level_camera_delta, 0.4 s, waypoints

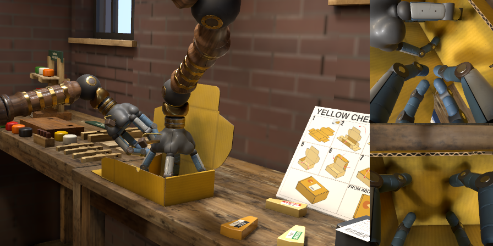R -22 433 1477, -1 100 1, 12 -1 99, 100, tips 0 -62 178, 58 0 178, 0 57 178, -60 -1 177. L -88 348 1598, 75 66 -10, -56 53 -64, 22, tips 0 19 179, 20 0 179, -3 -22 179, -20 0 179. Base. Camera 452, 1 16 99, 100 -4 0

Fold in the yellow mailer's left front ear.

R498516500504499502501t500501501i503500500m500502501r500501502 L439488496500518502498t500500500i501500500m502502500r500500500 B500500500
